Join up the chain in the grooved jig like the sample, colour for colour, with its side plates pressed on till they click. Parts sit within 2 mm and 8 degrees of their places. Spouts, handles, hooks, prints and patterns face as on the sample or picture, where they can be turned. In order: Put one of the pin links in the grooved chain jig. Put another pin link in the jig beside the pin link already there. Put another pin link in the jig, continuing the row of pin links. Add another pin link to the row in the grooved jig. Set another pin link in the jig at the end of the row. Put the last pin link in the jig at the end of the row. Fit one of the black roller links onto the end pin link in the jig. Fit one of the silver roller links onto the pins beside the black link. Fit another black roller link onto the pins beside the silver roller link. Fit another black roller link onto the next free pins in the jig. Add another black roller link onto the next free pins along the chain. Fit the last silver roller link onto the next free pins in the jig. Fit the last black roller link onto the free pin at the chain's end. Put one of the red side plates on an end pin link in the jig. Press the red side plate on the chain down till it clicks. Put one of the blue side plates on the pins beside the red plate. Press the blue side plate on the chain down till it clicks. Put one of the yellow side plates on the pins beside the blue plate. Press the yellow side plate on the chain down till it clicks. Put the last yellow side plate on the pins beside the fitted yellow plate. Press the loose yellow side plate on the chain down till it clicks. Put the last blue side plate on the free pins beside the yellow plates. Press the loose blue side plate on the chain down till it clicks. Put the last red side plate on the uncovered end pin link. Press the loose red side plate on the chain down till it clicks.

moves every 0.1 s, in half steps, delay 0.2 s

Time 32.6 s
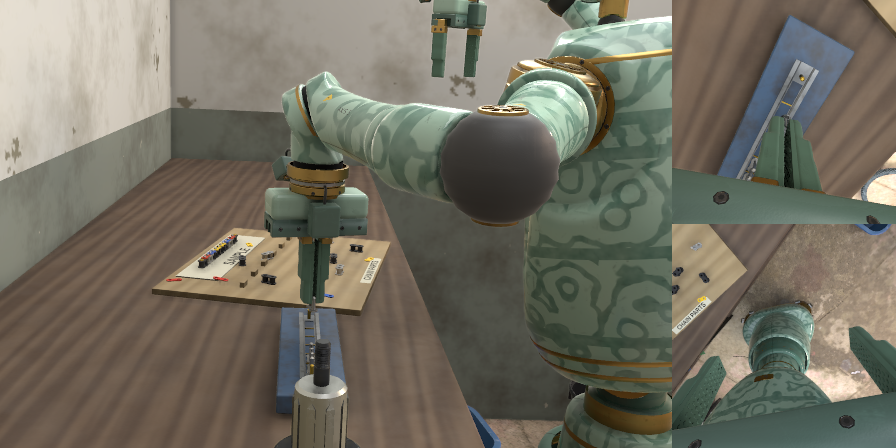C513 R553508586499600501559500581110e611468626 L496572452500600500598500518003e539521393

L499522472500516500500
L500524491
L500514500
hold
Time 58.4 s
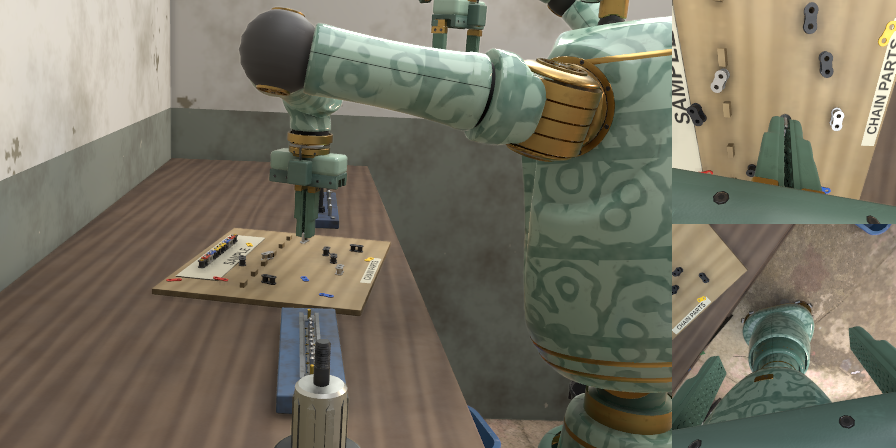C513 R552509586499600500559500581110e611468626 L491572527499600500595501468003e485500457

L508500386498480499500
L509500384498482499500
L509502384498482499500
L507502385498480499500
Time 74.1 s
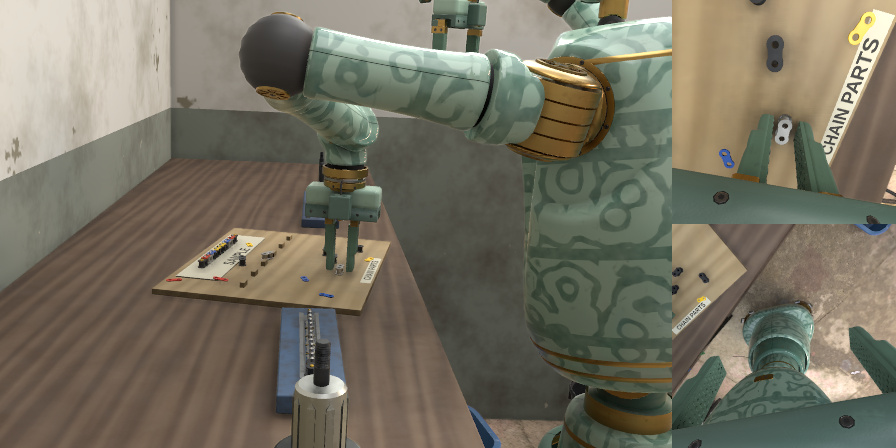C513 R552509586499600501559500581110e611468626 L504584529499600500599501484011e484502465

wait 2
L501488498
L500472496
L496456482500498500500
L495450463500496500500
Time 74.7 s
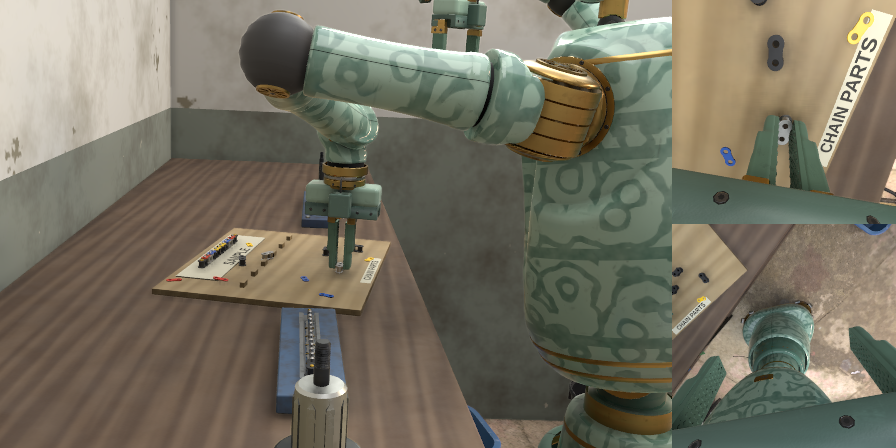C513 R552509586500600501559500581110e611468626 L504581529499600500599501484011e484500464

L490462435500494500500
L484480413500494500500
L483494399498494499500
L483500395498494499500
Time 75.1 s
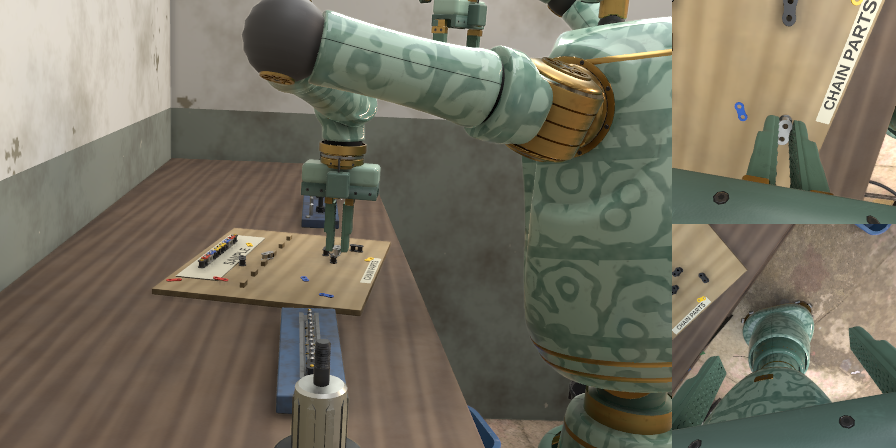C513 R552509586499600500559500581110e611468626 L502573516499600500599501487011e487497448

L485500396500494500500
L487500395498492499500
L490502394497492501500
L490502394497494501500
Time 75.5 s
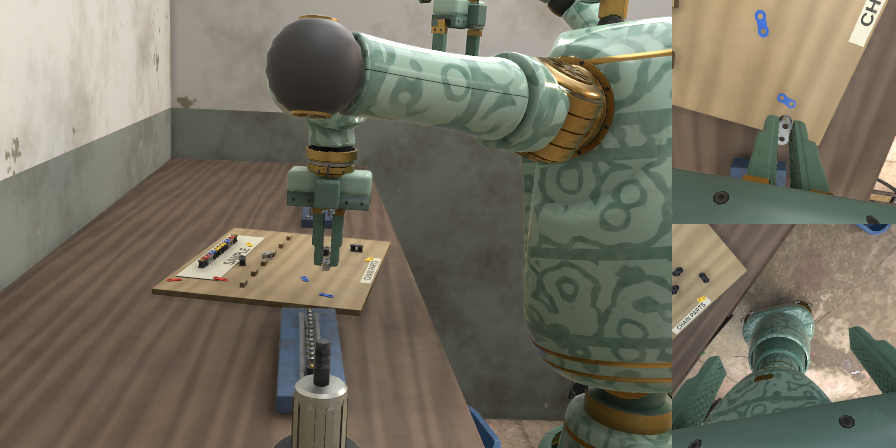C513 R552509586499600500559500581110e611468626 L499573493500600501600500493011e499506422

L493500393497494501500
L493500393497494501500
L495502394497494501500
L497502393496494500500
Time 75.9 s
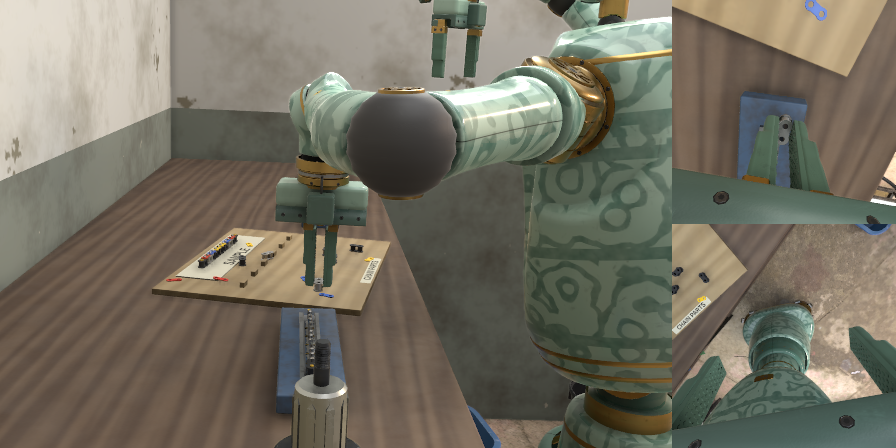C513 R552509586499600500559500581110e611468626 L497573468500600500600500498011e520521402

L497500393496494500500
L499500394497492501500e598536476
L501502402e585534488
L501504416498496499500e565528495
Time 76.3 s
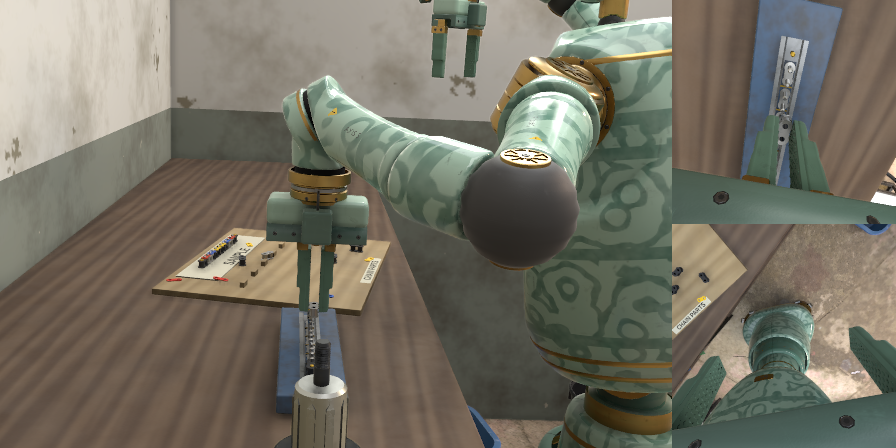C513 R552508586499600501559500581110e611468626 L496573448499600500600501502011e543530394

L501506445498496499500
L500510470
L501508487
hold
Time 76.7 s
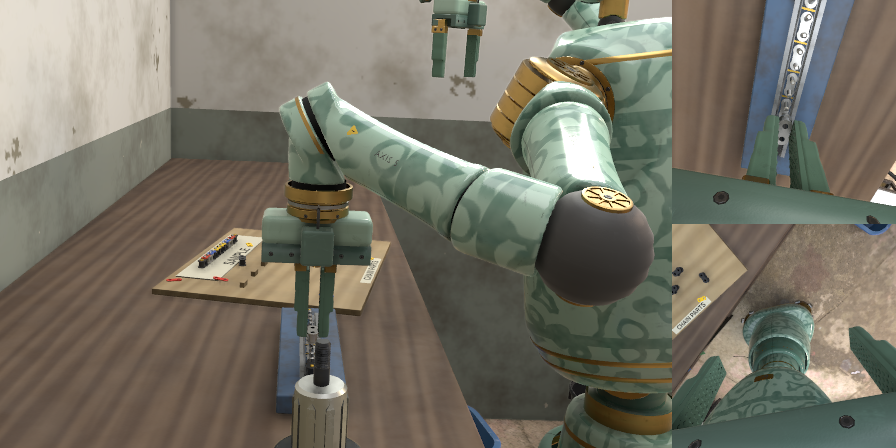C513 R553508586499600501559500581110e611468626 L497575435500600499600500505011e553535393

hold
L500502500497500501500
L500506500
L500508500
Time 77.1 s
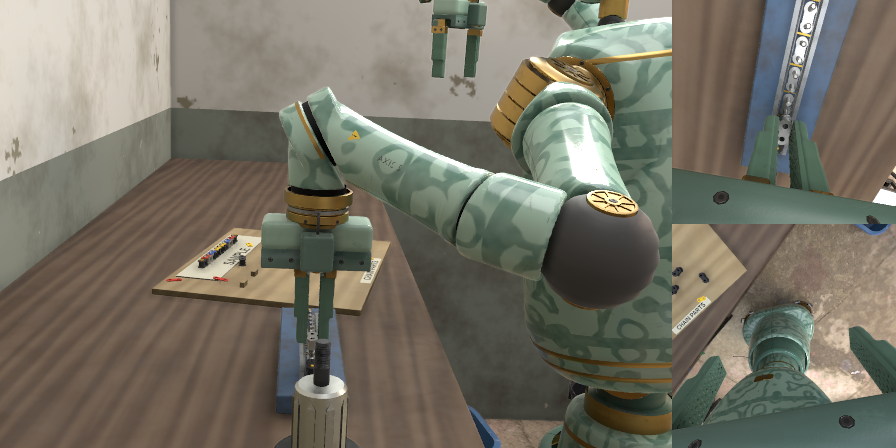C513 R553509586499600501559500581110e611468626 L497575435500600498600501504011e553535393

L500508500
L500510500
L502514501
L502514501
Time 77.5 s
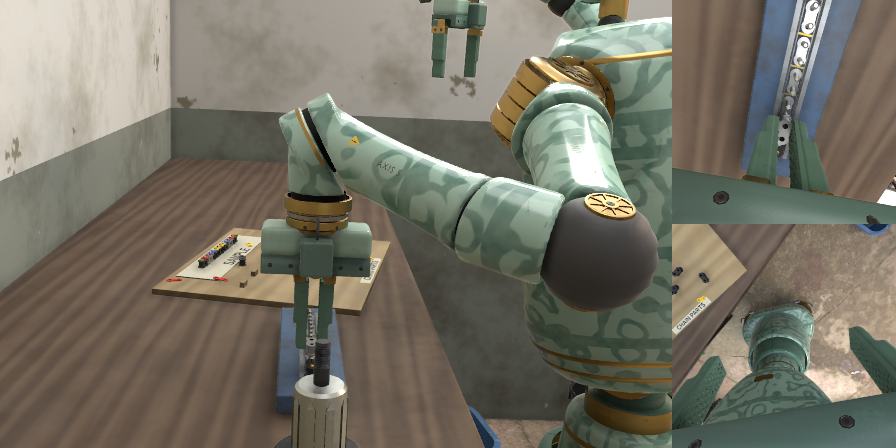C513 R553509586499600501559500581110e611468626 L497577435500600498600501504011e553536394

L501512498
L501506498
L500502500
hold
